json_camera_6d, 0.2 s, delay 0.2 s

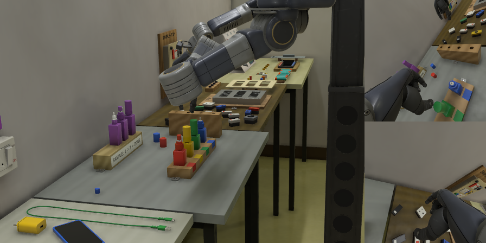R -2 -159 2148, 3 97 26, -69 -16 70, 47, tips 15 4 124, 15 89 125, 6 43 74, -10 40 66, -22 39 60. L 14 -47 1744, 2 96 27, 68 18 -71, 21, tips 15 -22 125, 15 -72 125, 7 -43 74, -10 -40 66, -22 -39 60. Base. Camera 576, -4 -96 -26
{"right": {"position": [-0.002, -0.159, 2.148], "rotation": [-0.720, 0.202, -0.664, -0.693, -0.162, 0.703], "gripper": 0.047, "thumb": [0.015, 0.004, 0.124], "index": [0.015, 0.089, 0.125], "middle": [0.006, 0.043, 0.074], "ring": [-0.010, 0.040, 0.066], "little": [-0.022, 0.039, 0.060]}, "left": {"position": [0.014, -0.047, 1.744], "rotation": [0.737, -0.198, 0.647, 0.676, 0.181, -0.714], "gripper": 0.021, "thumb": [0.015, -0.022, 0.125], "index": [0.015, -0.072, 0.125], "middle": [0.007, -0.043, 0.074], "ring": [-0.010, -0.040, 0.066], "little": [-0.022, -0.039, 0.060]}, "base": [0.000, 0.000, 0.000]}

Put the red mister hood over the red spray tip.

{"right": {"position": [-0.003, -0.158, 2.149], "rotation": [-0.720, 0.202, -0.664, -0.693, -0.161, 0.703], "gripper": 0.047, "thumb": [0.015, 0.005, 0.124], "index": [0.015, 0.089, 0.125], "middle": [0.006, 0.043, 0.075], "ring": [-0.010, 0.040, 0.066], "little": [-0.021, 0.039, 0.060]}, "left": {"position": [-0.048, -0.043, 1.822], "rotation": [0.737, -0.198, 0.647, 0.676, 0.176, -0.716], "gripper": 0.022, "thumb": [0.015, -0.021, 0.125], "index": [0.015, -0.073, 0.125], "middle": [0.007, -0.043, 0.074], "ring": [-0.010, -0.040, 0.066], "little": [-0.022, -0.040, 0.059]}, "base": [0.000, 0.000, 0.000]}
